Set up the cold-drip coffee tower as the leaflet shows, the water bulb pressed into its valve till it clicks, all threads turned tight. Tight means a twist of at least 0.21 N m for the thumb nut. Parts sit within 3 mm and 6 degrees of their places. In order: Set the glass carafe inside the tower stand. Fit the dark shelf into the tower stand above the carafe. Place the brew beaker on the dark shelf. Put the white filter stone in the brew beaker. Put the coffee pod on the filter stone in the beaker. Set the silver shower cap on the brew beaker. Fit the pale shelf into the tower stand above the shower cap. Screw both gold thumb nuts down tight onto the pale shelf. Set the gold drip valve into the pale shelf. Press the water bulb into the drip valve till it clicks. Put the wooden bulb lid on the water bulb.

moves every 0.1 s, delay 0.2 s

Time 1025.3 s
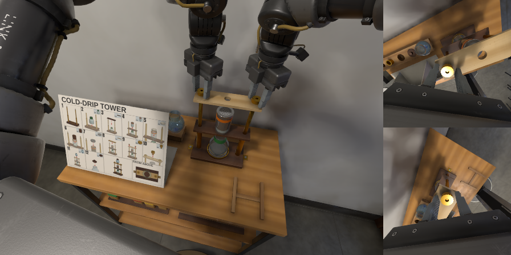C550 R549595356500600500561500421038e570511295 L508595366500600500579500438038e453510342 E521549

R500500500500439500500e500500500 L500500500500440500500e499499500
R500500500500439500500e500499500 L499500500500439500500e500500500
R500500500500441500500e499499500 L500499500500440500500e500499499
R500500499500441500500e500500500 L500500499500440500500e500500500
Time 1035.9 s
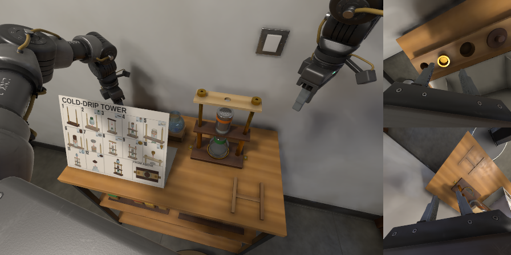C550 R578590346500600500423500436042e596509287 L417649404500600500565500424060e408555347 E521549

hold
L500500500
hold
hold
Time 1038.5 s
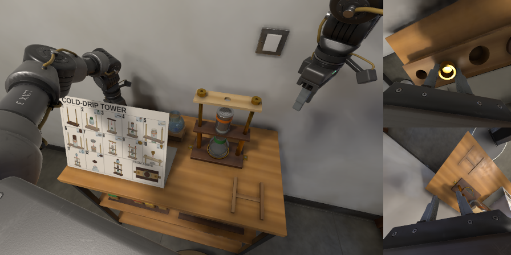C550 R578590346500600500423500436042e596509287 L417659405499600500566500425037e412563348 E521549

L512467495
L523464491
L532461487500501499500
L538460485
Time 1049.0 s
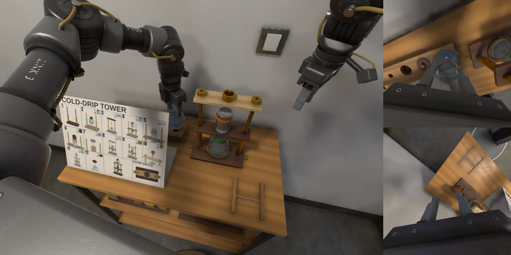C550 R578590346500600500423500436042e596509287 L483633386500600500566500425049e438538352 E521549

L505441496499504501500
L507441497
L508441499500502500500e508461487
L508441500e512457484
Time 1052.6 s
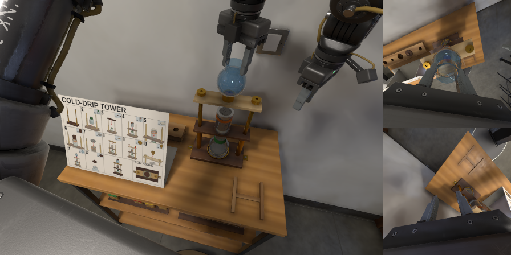C550 R578590346500600500423500436042e596509287 L529570361500600500566500425049e475495325 E521549

L500503500
L500507500
L500511500
L500514500
hold
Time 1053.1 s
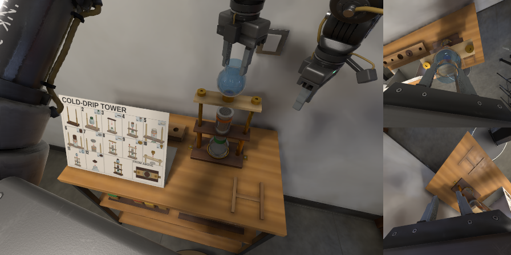C550 R578590347500600500423500436042e596509288 L529571361500600501566500425049e475495327 E521549

hold
hold
hold
L500508501
L500502501499500500500
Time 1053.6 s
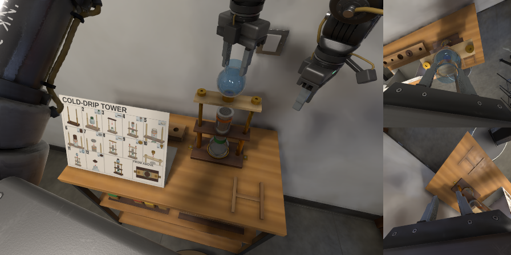C550 R578590347500600500423500436042e596509288 L529571361500600501566500425049e475496327 E521549

L500497501
L500493500
L500492500
L500494499
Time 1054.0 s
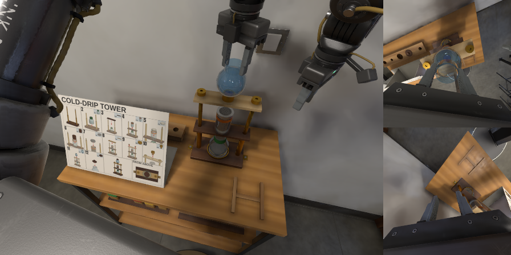C550 R578590346500600500423500436042e596508287 L529570361500600499566499425049e474495325 E521549

hold
hold
hold
L500501500
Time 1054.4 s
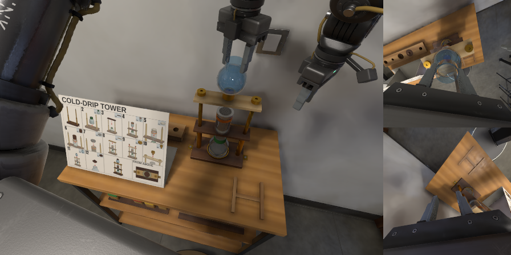C550 R578590346500600500423500436042e596509287 L529569361500600500566500425049e475494325 E521549

L500503500
L500504500
L500504500
hold
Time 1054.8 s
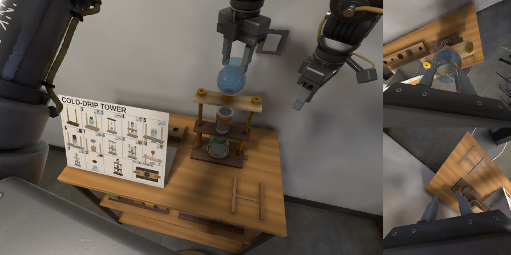C550 R578590346500600500423500436042e596509287 L529570361500600500566500425049e475495326 E521549

hold
hold
L500500500500500500514
hold
hold
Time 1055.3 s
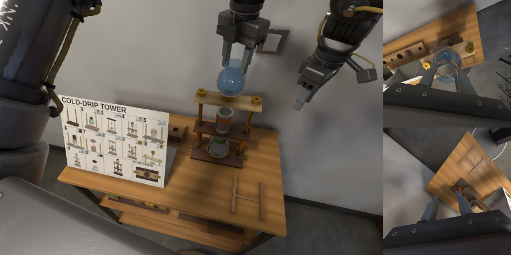C550 R578590346500600500423500436042e596509287 L529571361500600500566500425049e475495326 E521549

hold
L500498499
L500491499
L499484500
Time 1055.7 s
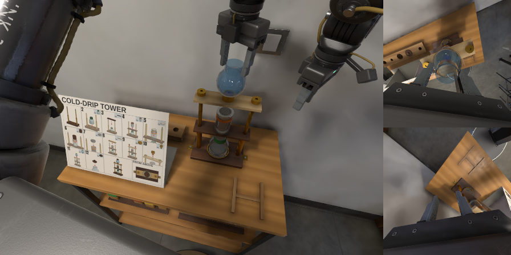C550 R578590346500600500423500436042e596509287 L529571361500600499566499425063e475495326 E521549

L495478500500501500500
L488477500500504500500
L471481502500508500500
L456489505500512500500
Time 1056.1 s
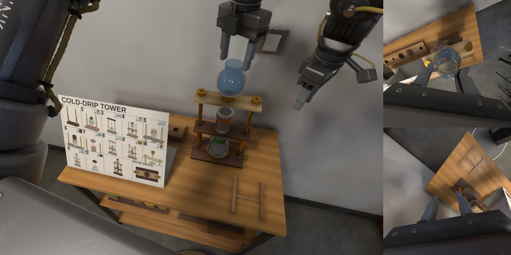C550 R578590346500600500423500436042e596509287 L528564361500600499565499424063e474491322 E521549

L448504508500512500500
L449521511500509500500
L456535514500505500500
L463542516
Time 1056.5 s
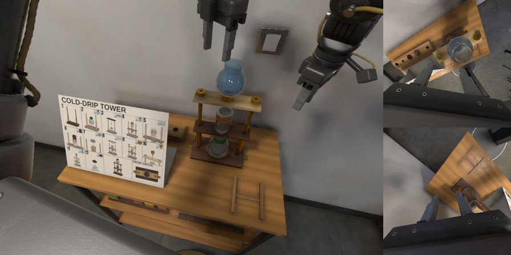C550 R578590346500600500423500436042e596509287 L511562364500600500554500416063e456488326 E521549

L467546517500499501500e470527525
L469548517500498501500e473531525
L470548516500497500500
L470548516500497500500e475535522
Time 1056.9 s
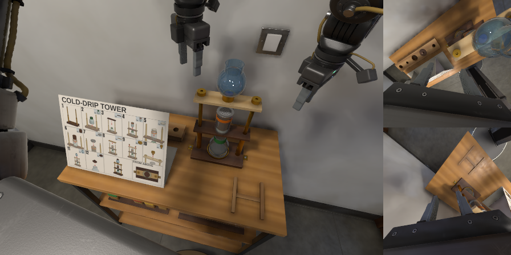C550 R578590346500600500423500436042e596509287 L497577369500600500551500414063e446495333 E521549

L471549516500497500500e477537520
L472550517500496500500e479536517
L473550517501496500500e479539516
L473550516501496500500e481539514
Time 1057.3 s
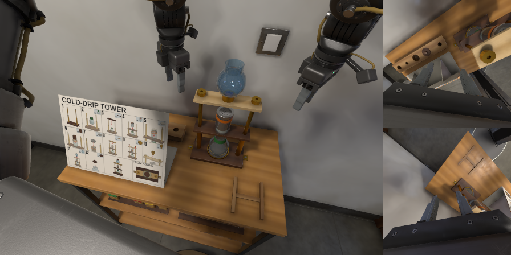C550 R578590346500600500423500436042e596509287 L486597376500600499555500416063e436509342 E521549

L473550516500496500500e482541512
L472550516500496500500e484541510
L472550517500496500500e486540508
L473550517501496500500e486541506
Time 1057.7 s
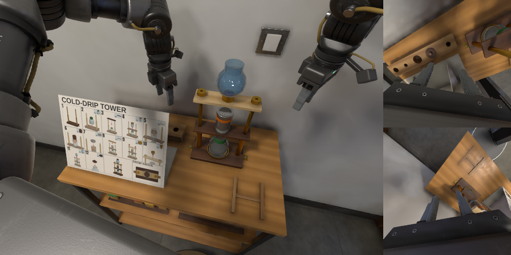C550 R578590346500600500423500436042e596509287 L475617383500600499559500420063e429524348 E521549

L473549516501496500500e490541505
L475546515501496500500e493535503
L481535511
L488522507500498500500
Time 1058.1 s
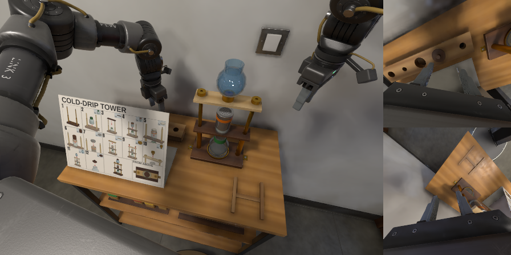C550 R578590346500600500423500436042e596509287 L462640390500600499564500423063e424545351 E521549

L495510504
L498504501
L499501500
hold
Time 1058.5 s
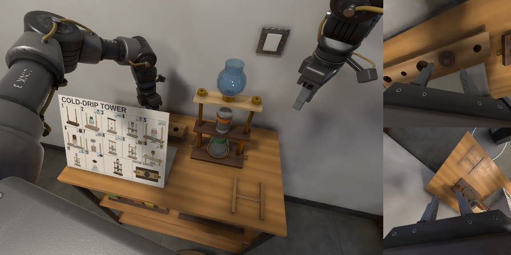C550 R578590346500600500423500436042e596508287 L458648393500600499566499425063e424549352 E521549

L500500500
hold
hold
hold
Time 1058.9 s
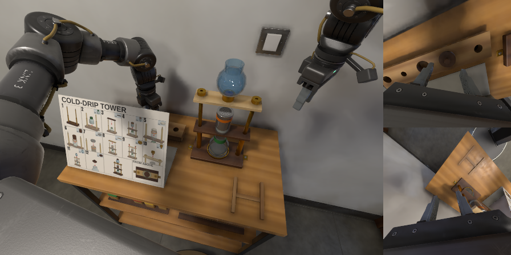C550 R578590346500600500423500436042e596508287 L458648393500600499566500425063e424549352 E521549

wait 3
L501509499500500500478
L501519499
L500526500
L500526501501500500500
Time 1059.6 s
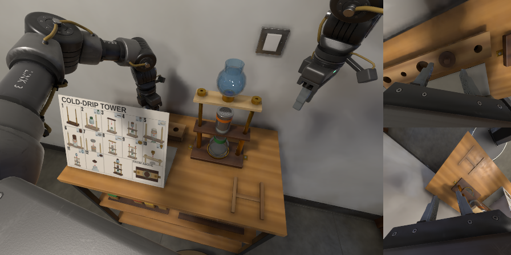C550 R578590346500600500423500436042e596509287 L458650393500600499566500425061e424551352 E521549

L500522500
L500517499
L500509500
hold
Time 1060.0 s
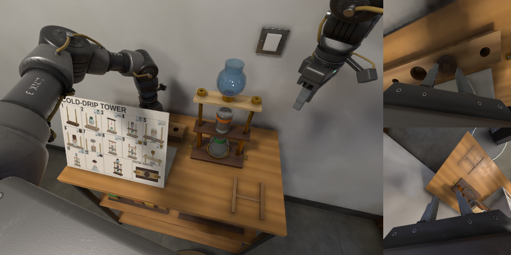C550 R578590346500600500423500436042e596508287 L458659393500600500566500425041e426556352 E521549

L501501500
hold
L500500500
hold
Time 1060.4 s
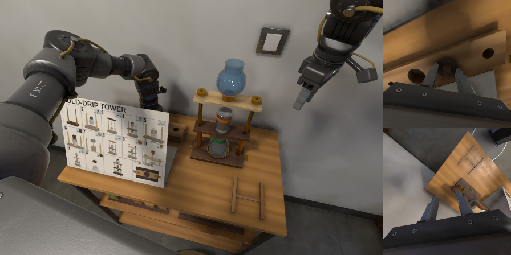C550 R578590346500600500423500436042e596508287 L458662393500600500566500425041e427558352 E521549

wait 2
L500500500500500500460
L500500500500500500460
L500500500500500500460
hold
L500499499500500500474
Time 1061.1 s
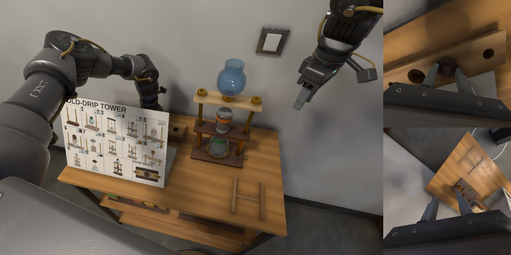C550 R578590346500600500423500436042e596508287 L458662393500600500566500425026e427558352 E521549

hold
L500498500
L500493500
L501484499
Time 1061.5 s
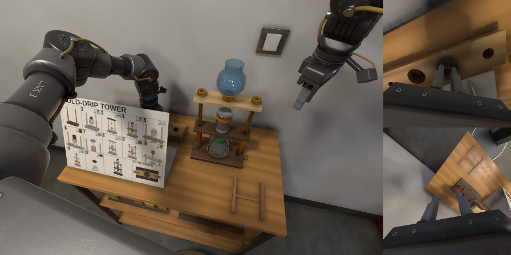C550 R578590346500600500423500436042e596508287 L458662393500600500566500425016e426558352 E521549

L505473497
L510463495
L517455493
L522451490
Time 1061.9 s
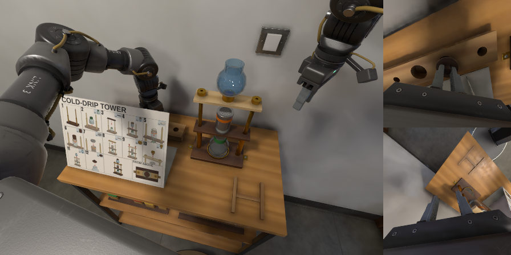C550 R578590346500600500423500436042e596508287 L460652392500600500566500425016e425551352 E521549

L525450489
L525450488
L526450488
L526450488
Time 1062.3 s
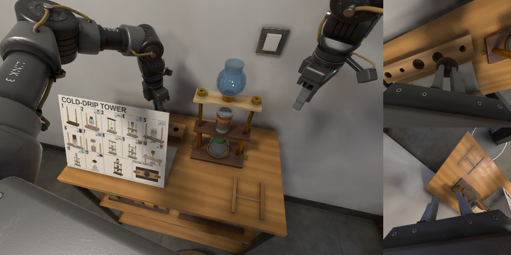C550 R578590346500600500423500436042e596508287 L468635389500600501566500425016e425542351 E521549

L527451488e517463494
L526452488e517462492
L526451488e520461490
L526451488e521462488
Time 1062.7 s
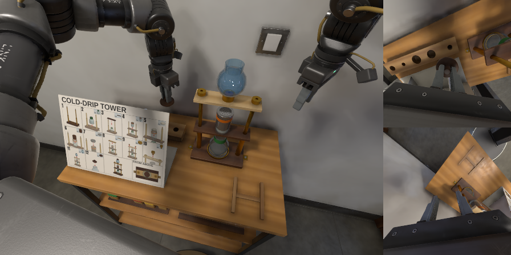C550 R578590346500600500423500436042e596509287 L479613383500600501566500425016e432526349 E521549

L527450488e524460485
L527451488e524461483
L526451488e525465482
L527450487e526464478
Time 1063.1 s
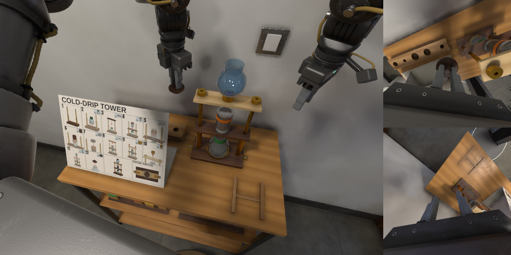C550 R578590346500600500423500436042e596509287 L489595379500600500566500425016e438514345 E521549

L527452487e528467477
L528452487e530470476
L529452487e532471473
L530454486e535473471
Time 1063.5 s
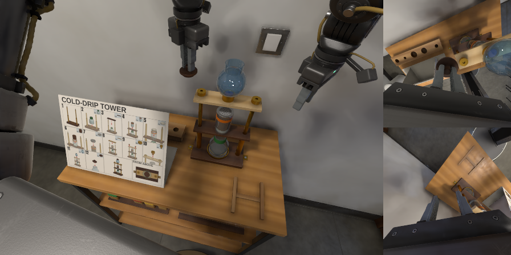C550 R578590346500600500423500436042e596509287 L501573374500600500566500425016e451497334 E521549

L534458485e539479471
L538466483e541484471
L542480481e540492476
L543494481e536501483
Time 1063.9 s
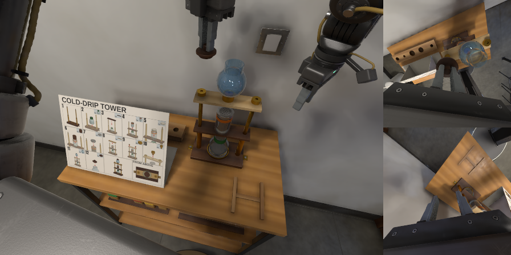C550 R578590346500600500423500436042e596509287 L514557367500600500566500425016e466488323 E521549

L533504485
L521506491
L510504496
L503502498
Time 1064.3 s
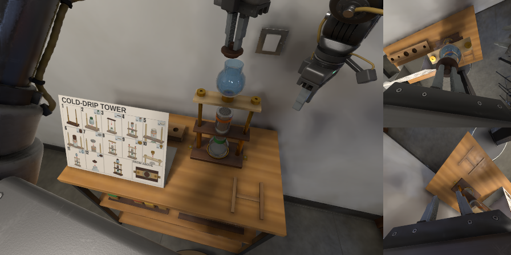C550 R578590346500600500423500436042e596509287 L528556361499600500566501425016e477489318 E521549

hold
L500500499
hold
hold
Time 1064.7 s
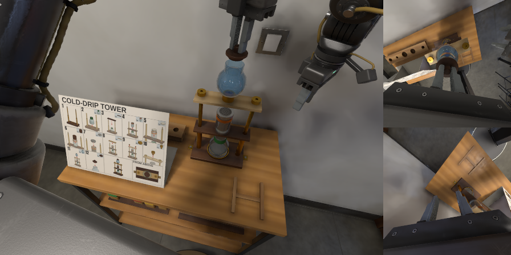C550 R578590346500600500423500436042e596509287 L529557360500600500566500425016e478489318 E521549

hold
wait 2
L499500500
hold
hold
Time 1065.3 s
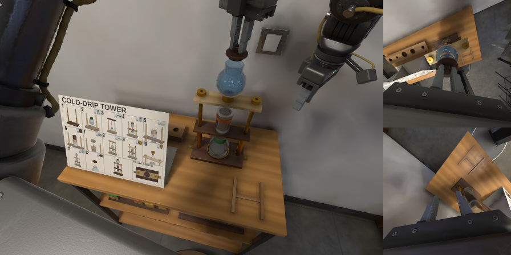C550 R578590346500600500423500436042e596509287 L529557360500600500566500425016e478489318 E521549

hold
L500504500
L501509501
L501512501
L501512501
L500511500
